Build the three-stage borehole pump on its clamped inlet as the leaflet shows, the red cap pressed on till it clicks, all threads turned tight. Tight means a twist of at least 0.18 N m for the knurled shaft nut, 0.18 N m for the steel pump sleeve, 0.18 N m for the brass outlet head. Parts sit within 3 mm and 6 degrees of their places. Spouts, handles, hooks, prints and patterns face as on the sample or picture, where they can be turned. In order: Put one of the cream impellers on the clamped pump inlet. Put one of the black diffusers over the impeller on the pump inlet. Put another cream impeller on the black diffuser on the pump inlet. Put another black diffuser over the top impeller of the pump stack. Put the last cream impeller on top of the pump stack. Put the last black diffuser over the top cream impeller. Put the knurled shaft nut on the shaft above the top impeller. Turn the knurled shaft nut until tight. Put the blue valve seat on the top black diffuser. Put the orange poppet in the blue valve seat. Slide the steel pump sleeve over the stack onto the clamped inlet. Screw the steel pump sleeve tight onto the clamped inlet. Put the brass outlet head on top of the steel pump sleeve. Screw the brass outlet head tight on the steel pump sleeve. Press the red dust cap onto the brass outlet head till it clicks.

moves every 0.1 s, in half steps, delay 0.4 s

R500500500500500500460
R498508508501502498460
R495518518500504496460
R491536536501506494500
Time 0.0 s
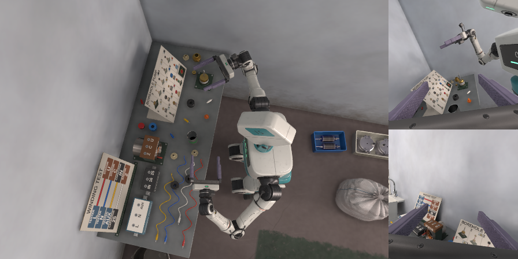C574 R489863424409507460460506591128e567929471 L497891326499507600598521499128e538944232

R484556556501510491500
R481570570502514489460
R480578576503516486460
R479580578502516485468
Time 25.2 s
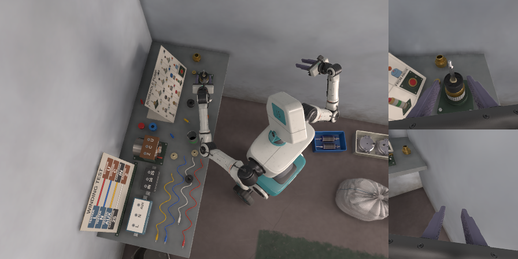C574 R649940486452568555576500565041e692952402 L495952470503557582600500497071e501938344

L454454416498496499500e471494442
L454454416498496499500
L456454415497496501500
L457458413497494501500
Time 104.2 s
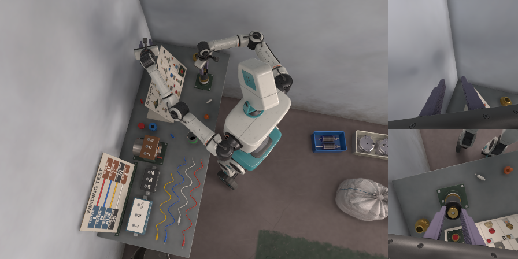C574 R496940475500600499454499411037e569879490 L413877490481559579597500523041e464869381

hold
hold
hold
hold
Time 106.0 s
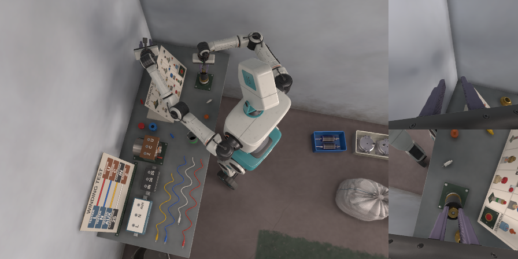C574 R496940475500600501401500517024e569880490 L413877490481559579597500523041e464869381

R500500500500576500500
R498500499500550500500
R498500499500536500500
R500500500500534500500
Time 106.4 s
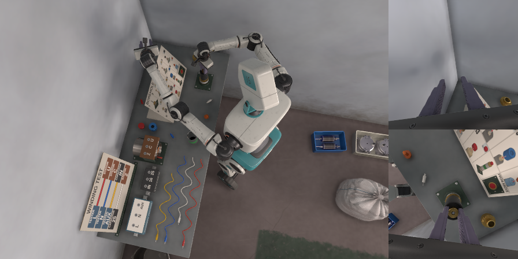C574 R496940475500600500444500583024e569881490 L413877490481559579597500523041e464869381

R500500500500534500500
R500500500500540500500
R500500500500564500500
R500500500500590500500
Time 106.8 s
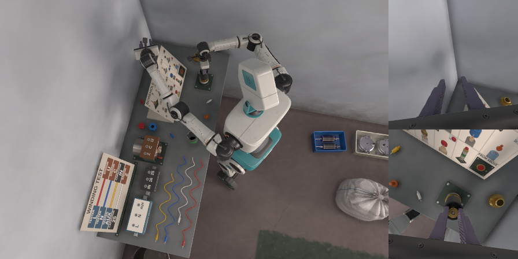C574 R496940475500600500486500599024e569882489 L413877490481559579597500523041e464869381

R500500500500604500500
R500500500500602500500
R500500500500576500500
R500500500500548500500
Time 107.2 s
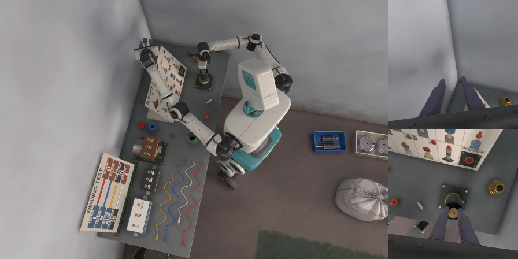C574 R496940475501600500522500597024e569883489 L413877490481559579597500523041e464869381

R500500500500538500500
R500500500500536500500
R500500500500534500500
R500500500500538500500
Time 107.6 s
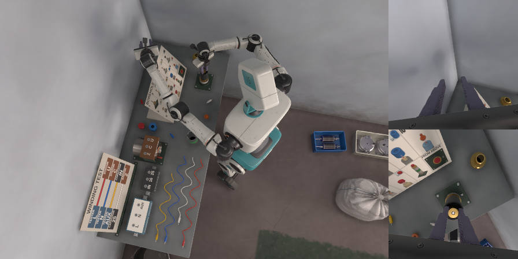C574 R496940475500600500580500560024e568884489 L413877490481559579597500523041e464869381

R500500500500564500500
R500500500500586500500
R500500500500574500500
R500500500500550500500
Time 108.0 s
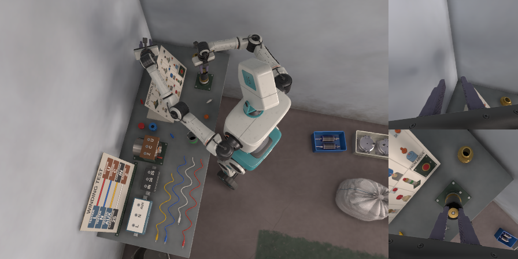C574 R496940475500600500594500535024e568884489 L413877490481559579597500523041e464869381

R500500500500538500500
R500500500500534500500
R500500500500534500500
R500500500500540500500
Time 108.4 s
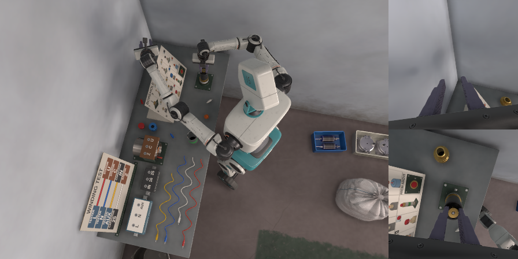C574 R496940475500600500599500483024e568885489 L413877490481559579597500523041e464869381

R500500500500564500500
R500500500500586500513
R500500500500572500500
R500500500500544500500
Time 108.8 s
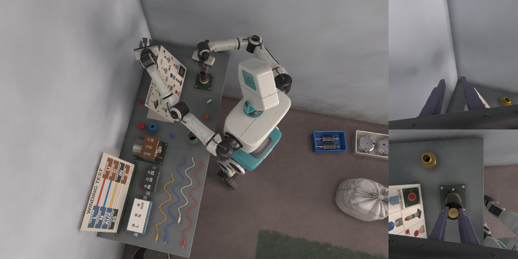C574 R496940475500600500590500457024e568886489 L413877490481559579597500523041e464869381

R500500500500520500500
hold
hold
hold
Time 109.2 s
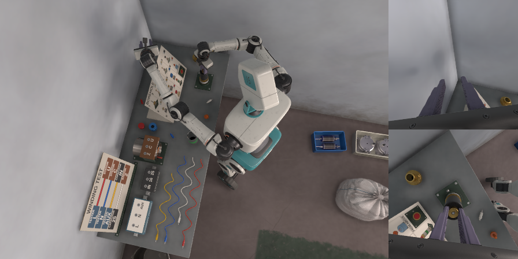C574 R496940475500600500556500417024e568887488 L413877490481559579597500523041e464869381

hold
R500500500500456500500
R500500500500410500500
R500500500500394500500
R500500500500394500500
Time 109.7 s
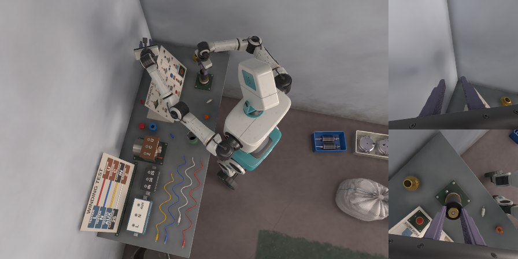C574 R496940475500600500549500413037e568888488 L413877490481559579597500523041e464869381

R500500500500394500500
R500500500500394500500
R500500500502394501500
R499500502502394501500
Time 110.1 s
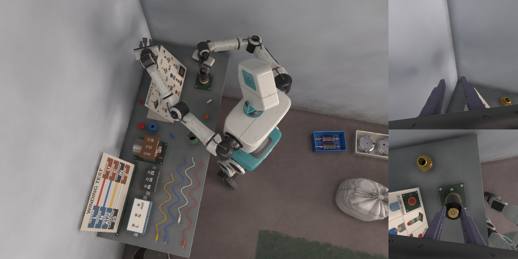C574 R496940475500600500591500459037e568886489 L413877490481559579597500523041e464869381

R500500500500394500500
R500500500498396499500
R500500500500396500500
R500500500500394500500
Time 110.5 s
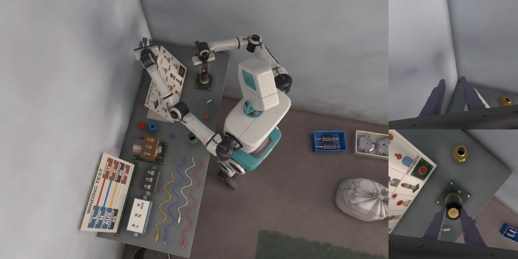C574 R496940475500600500593500538037e568885489 L413877490481559579597500523041e464869381

R500500500500394500500
R500500500500394500500
R500500500500394500500
R500500500500394500500
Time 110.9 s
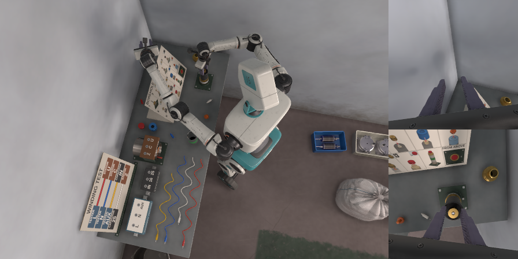C574 R496940475500600500537499593037e568883489 L413877490481559579597500523041e464869381

R500500500500394500500
R500500500498394499500
R500500500498394499500
R500500500500394500500
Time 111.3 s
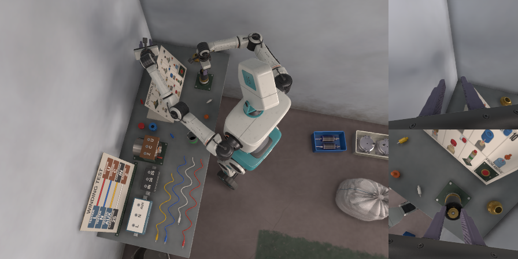C574 R496940475500600501458499591037e569882489 L413877490481559579597500523041e464869381

R500498500500394500500
R500498500500394500500
R500500500500394500500
R500502500500394500500
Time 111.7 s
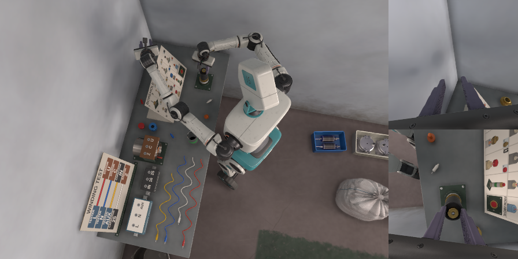C574 R496940475500600500405500532037e569881490 L413877490481559579597500523041e464869381

R500500500500394500500
R500500500500396500500
R500500500500396500500
R500500500500400500463
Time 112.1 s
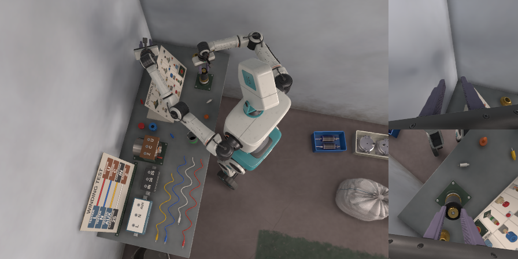C574 R496940475500600500411500454037e569880490 L413877490481559579597500523041e464869381

R500500500500424500500
R500500500500456500500
R500500500500480500500
hold
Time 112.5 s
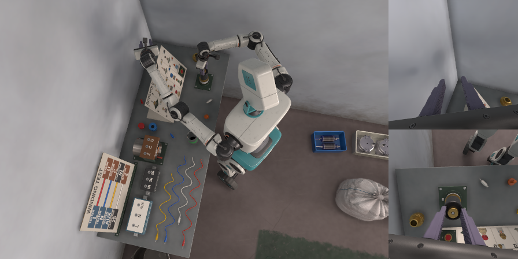C574 R496940475500600500471500404037e569879490 L413877490481559579597500523041e464869381

hold
hold
hold
hold
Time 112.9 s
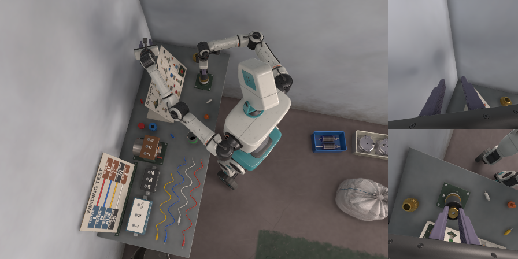C574 R496940475500600500501500400024e569879490 L413877490481559579597500523041e464869381

hold
R501500498
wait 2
R501500498500542500500
R501500498500582500500
R501500498500596500500
R501500498500598500500
R501500498500600500500
R501500498500600500500
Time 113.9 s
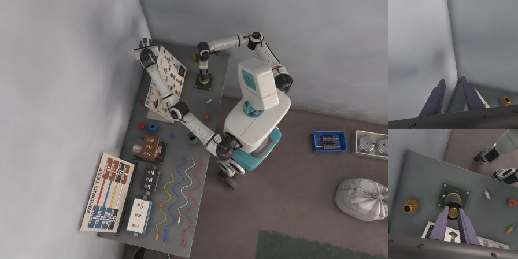C574 R496940475500600500488500401024e569879490 L413877490481559579597500523041e464869381

R501500498500598500500
R501500498500594500500
R501500498500572500500
R500500500500484500500
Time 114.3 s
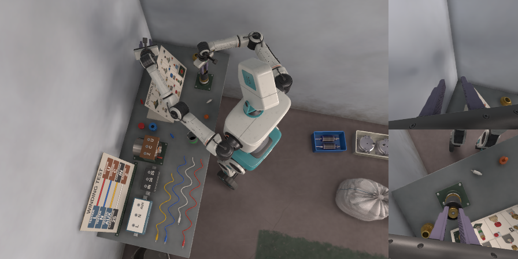C574 R496940475500600500424500435024e569880490 L413877490481559579597500523041e464869381

hold
hold
hold
hold
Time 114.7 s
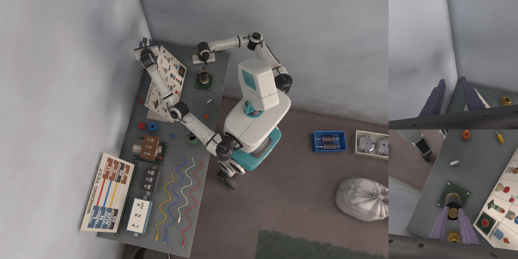C574 R496940475500600500400500494024e569880490 L413877490481559579597500523041e464869381

R500500500500516500500
R500500500500534500500
R500500500500542500500
R500500500500544500500
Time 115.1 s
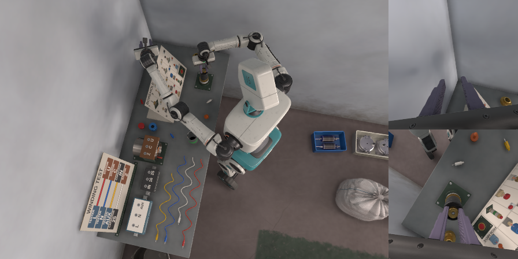C574 R496940475500600500403500477024e569880490 L413877490481559579597500523041e464869381

R500500500500544500500
R500500500500544500500
R500500500500546500500
R500500500500544500500
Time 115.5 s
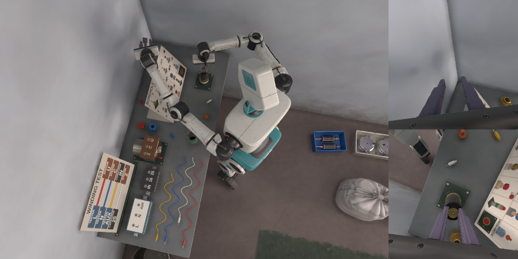C574 R496940475500600500400500499024e569880490 L413877490481559579597500523041e464869381

R500500500500530500500
hold
hold
hold
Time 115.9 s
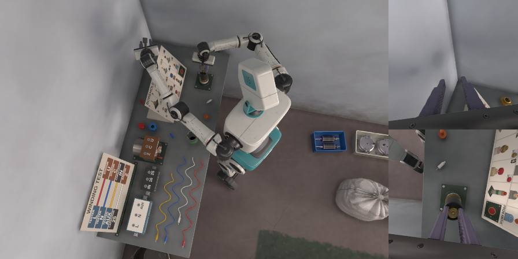C574 R496940475500600500404500528024e569881490 L413877490481559579597500523041e464869381

hold
R501500503
hold
R500500504
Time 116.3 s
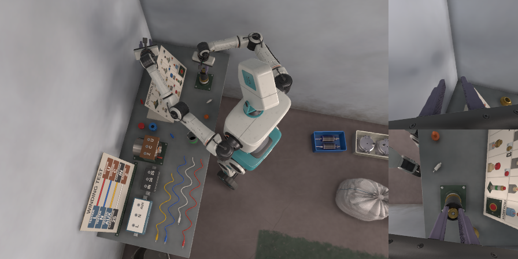C574 R496940475500600500406500535024e569881490 L413877490481559579597500523041e464869381

hold
hold
R500500500500500500500
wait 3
R499500502500500500518
R501500503500502500500
R500498504
hold
R501498503500502500500
hold
